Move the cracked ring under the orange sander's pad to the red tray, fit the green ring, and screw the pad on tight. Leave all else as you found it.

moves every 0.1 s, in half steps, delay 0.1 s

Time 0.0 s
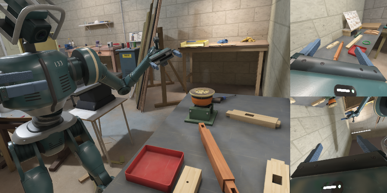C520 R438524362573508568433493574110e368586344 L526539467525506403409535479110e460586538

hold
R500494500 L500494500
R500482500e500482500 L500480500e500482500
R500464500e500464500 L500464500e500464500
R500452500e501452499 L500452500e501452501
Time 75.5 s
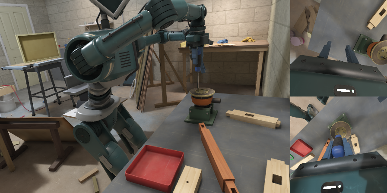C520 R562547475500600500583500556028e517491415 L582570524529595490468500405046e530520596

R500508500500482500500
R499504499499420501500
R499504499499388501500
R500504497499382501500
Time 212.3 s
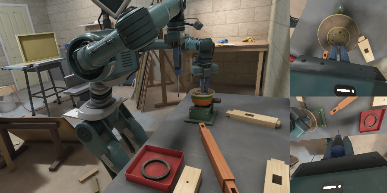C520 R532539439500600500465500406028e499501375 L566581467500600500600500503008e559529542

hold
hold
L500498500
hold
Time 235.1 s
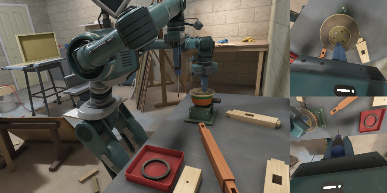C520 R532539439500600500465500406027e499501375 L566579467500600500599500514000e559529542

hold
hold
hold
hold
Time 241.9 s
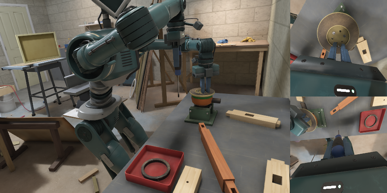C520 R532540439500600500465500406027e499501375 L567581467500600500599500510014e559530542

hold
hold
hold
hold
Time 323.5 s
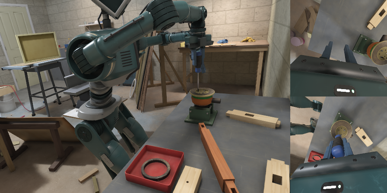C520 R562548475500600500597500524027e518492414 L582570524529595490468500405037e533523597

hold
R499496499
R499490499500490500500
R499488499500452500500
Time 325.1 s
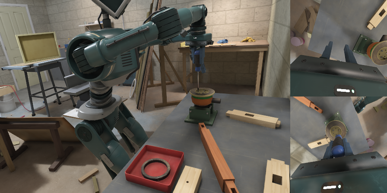C520 R562546475500600500419500559027e521501413 L582570524529595490468500405037e533523597

R500500500500384500500
R500500500500384500500
R500500500500384500500
R500500500500382500500
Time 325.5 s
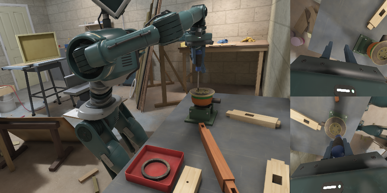C520 R562546475500600500401500490027e522503413 L582570524529595490468500405037e533523597

R500498500500384500500
R500500500500384500500
R499500501500384500500
R500502500500382500500
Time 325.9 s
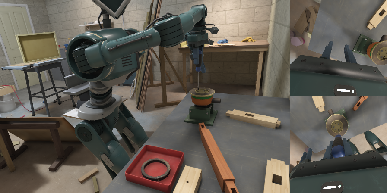C520 R562547475500600500450500413027e523506413 L582570524529595490468500405037e533523597

R500502500500388500500
R500508500500414500500
R500512500500452500500
R500510500500518500500
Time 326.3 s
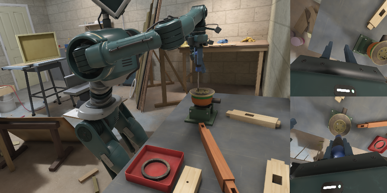C520 R562547475500600500513500401027e523508413 L582570524529595490468500405037e533523597

R500504500500578500500
R500504500500612500500
R500504500500618500500
R501504499500620500500
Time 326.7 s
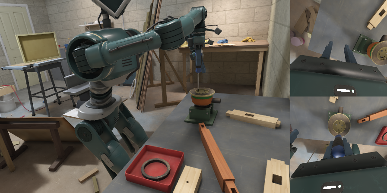C520 R562548475500600500464500407027e523507413 L582570524529595490468500405037e533523597

R501504499500620500500
R501504499501620501500
R501504499500618500500e496484499
R500504500499620501500
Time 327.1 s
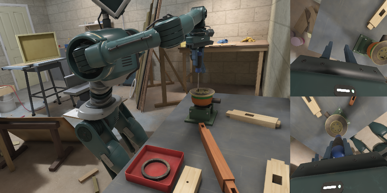C520 R562548475500600500411500454027e523506413 L582570524529595490468500405037e533523597

R500504500499620501500
R499504499500620500500
R499504499500620500500
R499502499499618501500
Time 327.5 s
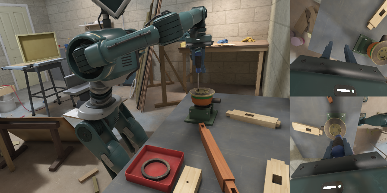C520 R562548475500600500407500536027e522503413 L582570524529595490468500405037e533523597

R500502500499620501500
R500502500499620501500
R499502499500618500500
R499502499500618500500
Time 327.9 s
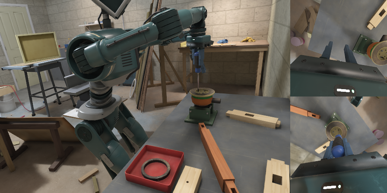C520 R562548475500600500475500597027e521500413 L582570524529595490468500405037e533523597

R500502500499618501500
R500502500500616503500
R500502500499616501500
R499504499500616500500
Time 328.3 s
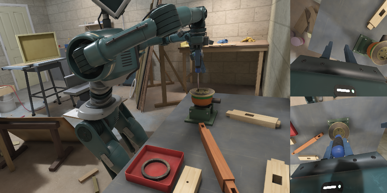C520 R562548475500600500546500589027e520497413 L582570524529595490468500405037e533523597

R500504500500610500500
R500502500499570501500
R500502500499528501500
hold
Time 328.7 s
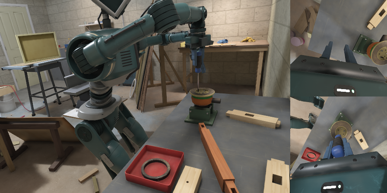C520 R562548475500600500593500536027e519494414 L582570524529595490468500405037e533523597

hold
R500496500
R500490500499492501500
R499488499500458500500
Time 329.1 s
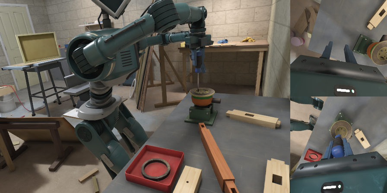C520 R562548475500600500593500535027e519494414 L582570524529595490468500405037e533523597

R499492499500420500500
R501498499500398500500
R501500501500394500500
R500500500500394500500
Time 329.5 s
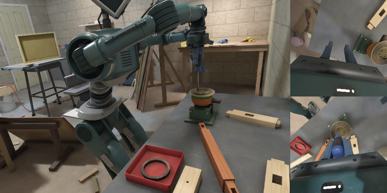C520 R562547475500600500560500580027e520496413 L582570524529595490468500405037e533523597

R500500500500394500500
R500500500500396500500
R500500500500396500500
R500500500500394500500
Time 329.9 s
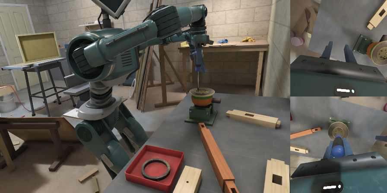C520 R562547475500600500489500599027e521500413 L582570524529595490468500405037e533523597

R500500500500394500500
R500500500500394500500
R500500500500394500500e501506499
R500500500500396500500
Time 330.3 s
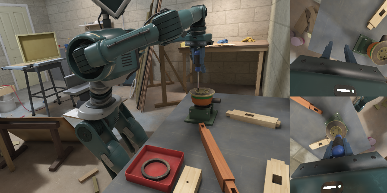C520 R562547475500600500430500571027e522502413 L582570524529595490468500405037e533523597

R500500500500396500500
R500500500500394500500
R501502501500398500500
R500508500500420500500
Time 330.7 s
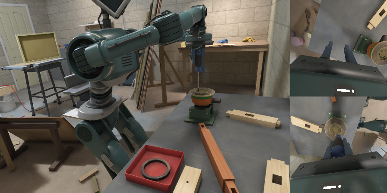C520 R562547475500600500400500494027e522504413 L582570524529595490468500405037e533523597

R500512500500454500500
R500508500500520500500
R500504500500580500500
R500504500500610500500
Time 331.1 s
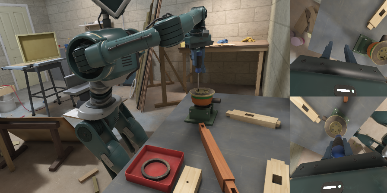C520 R562548475500600500403500474028e522505413 L582570524529595490468500405037e533523597

R500504500500618500500
R501504499499618501500
R501504499501618501500
R499504499500618500500
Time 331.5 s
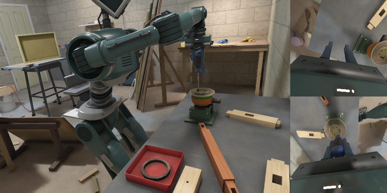C520 R562548475500600500420500560027e522503412 L582570524529595490468500405037e533523597

R499504499500618500500
R500504500499620501500
R500504500500620503500
R500504500499622501500e493478504
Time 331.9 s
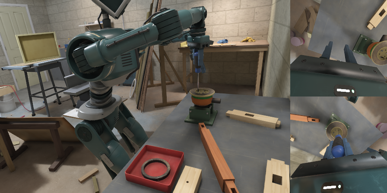C520 R562548475500600500490500599027e521500413 L582570524529595490468500405037e533523597

R499504499500622500500
R500504500500622500500
R500504500500616503500
R500504500500580503500
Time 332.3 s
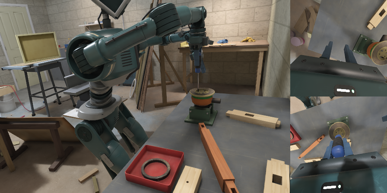C520 R562548475501600500565500576027e520496413 L582570524529595490468500405037e533523597

hold
hold
hold
R500508500
R500510500500516500500
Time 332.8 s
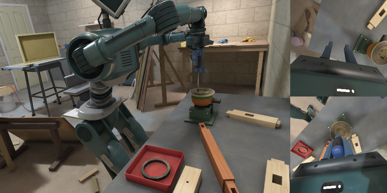C520 R562548475501600500580500560027e519495413 L582570524529595490468500405037e533523597

R500510500500552500500
R501510499500590503500
R501510499500612503500
R500512500501612501500
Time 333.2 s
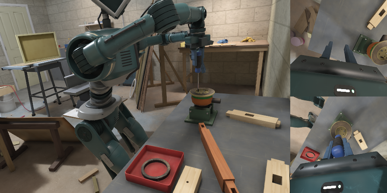C520 R562548475500600500597500526027e519493414 L582570524529595490468500405037e533523597

R500512500500596500500
R500512500500576503500
R500512500500564503500e492476511
R500514500500562503500e468428538
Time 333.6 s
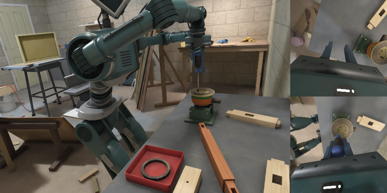C520 R562548475501600500597499475028e518491415 L582570524529595490468500405037e533523597

R500500500500492500500e503508497
hold
R504500496
hold
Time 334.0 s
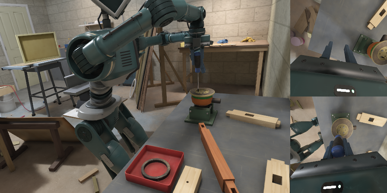C520 R562548475501600500595499470028e517490415 L582570524529595490468500405037e533523597

hold
R501488499
R501480499499500499500
R500482500
